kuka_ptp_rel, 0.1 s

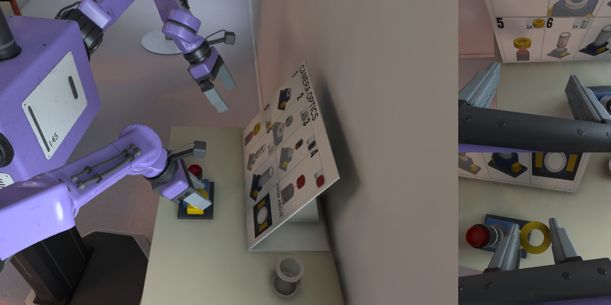R joints 127 41 53 135 51 58 60, 442 -72 126, 49 25 -84, 46 -89 0, 41. L joints 136 69 54 138 53 81 42, 459 215 194, 53 -4 -85, -8 -100 0, 94. Torso joints 702. Camera 554 -558 749, -8 71 -70, 99 13 3

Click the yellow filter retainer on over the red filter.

R: PTP_REL {A1 0.45, A2 -1.38, A3 1.96, A4 0.55, A5 1.50, A6 0.32, A7 -0.18}
R: GRIP(31.3)
